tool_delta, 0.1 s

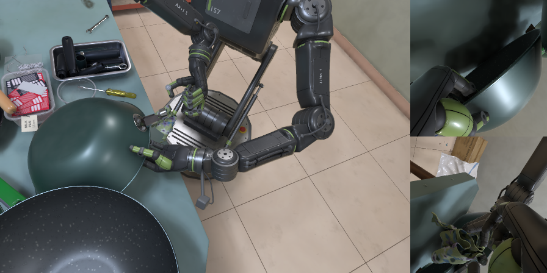R 11 594 473, -72 33 -61, 69 23 -69, 29, tips 16 17 107, 16 77 107, 6 44 74, -10 40 66, -21 39 59. L -80 588 321, -90 -42 14, 40 -91 -14, 0, tips 16 -41 123, 22 -52 125, 7 -52 125, -12 -55 121, -26 -58 109. Camera 750, 13 83 54, 99 -16 0

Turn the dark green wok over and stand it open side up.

R507502499493493488499t500499500m500500500r500500500l500500500 L500500501500500499500t504464480i497521489m498511494r501505498l501506498
